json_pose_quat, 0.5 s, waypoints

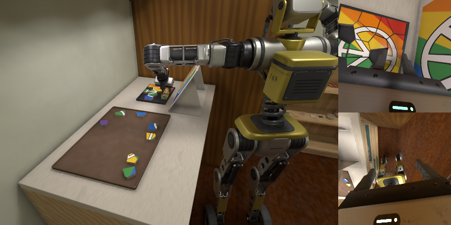R 321 -118 1258, 0 0 -100, 0 -100 0, 110. L 439 451 899, 50 -18 -85, -35 -94 0, 39. Base. Camera -667 501 1441, 84 -5 -54, -6 -100 0
{"right": {"position": [0.321, -0.118, 1.258], "rotation": [0.000, -1.000, 0.001, 0.001], "gripper": 0.110}, "left": {"position": [0.439, 0.451, 0.899], "rotation": [0.049, 0.946, -0.169, 0.271], "gripper": 0.039}, "base": [0.000, 0.000, 0.000]}

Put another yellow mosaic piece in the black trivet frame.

{"left": {"position": [0.437, 0.452, 0.891], "rotation": [0.046, 0.947, -0.163, 0.272], "gripper": 0.030}}
